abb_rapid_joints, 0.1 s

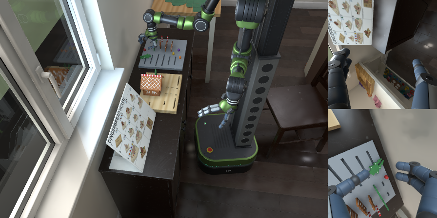R joints 15 15 84 10 -109 12, 594 -335 961, 47 -10 -88, 77 -43 47, 49, tips 0 -33 132, 12 33 133, -12 33 133. L joints 71 -24 137 0 -105 -71, 250 448 1058, 68 10 -73, -74 8 -67, 126, tips 0 75 145, 12 -74 147, -12 -74 147. Torso joints 786. Base. Camera 468 1298 2161, 1 -65 -76, -100 4 -5
T_ROB_R: MoveAbsJ [14.7,14.9,83.9,9.5,-109.1,12.2], vmax, fine, tool0;
T_ROB_R: g_MoveTo 49.3;
T_ROB_R: Set_thumb [0.0,-33.4,132.1];
T_ROB_R: Set_index [11.5,33.3,133.2];
T_ROB_R: Set_middle [-11.5,32.7,132.9];
T_ROB_L: MoveAbsJ [71.0,-24.0,137.0,0.1,-105.1,-71.0], vmax, fine, tool0;
T_ROB_L: g_MoveTo 126.1;
T_ROB_L: Set_thumb [0.0,75.1,145.5];
T_ROB_L: Set_index [11.5,-74.1,146.5];
T_ROB_L: Set_middle [-11.5,-74.1,146.5];
Set_torso [785.9];
Set_base [0.0,0.0,0.0];

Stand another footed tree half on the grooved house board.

T_ROB_R: MoveAbsJ [13.5,15.4,82.3,-3.3,-109.2,-10.3], vmax, fine, tool0;
T_ROB_R: g_MoveTo 49.9;
T_ROB_R: Set_thumb [0.0,-34.6,131.1];
T_ROB_R: Set_index [11.5,33.1,132.0];
T_ROB_R: Set_middle [-11.5,32.8,131.8];
T_ROB_L: Set_thumb [0.0,75.2,145.4];
Set_base [0.0,0.1,0.0];
